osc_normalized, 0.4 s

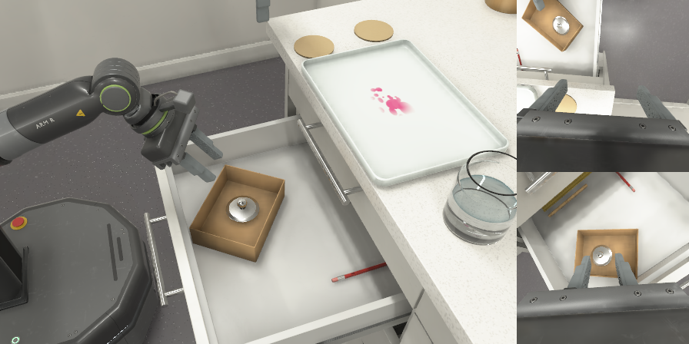R 454 -268 167, 55 -18 -81, -50 -85 -15, 37. L 594 -81 353, 0 0 -100, 0 100 0, 110. Camera 380 -830 761, 18 65 -74, 95 -30 -3

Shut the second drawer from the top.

[-0.309, -0.110, 0.021, 0.343, -0.119, -0.306, 0.32, 0.000, 0.000, 0.000, 0.000, 0.000, 0.000, -1.00]
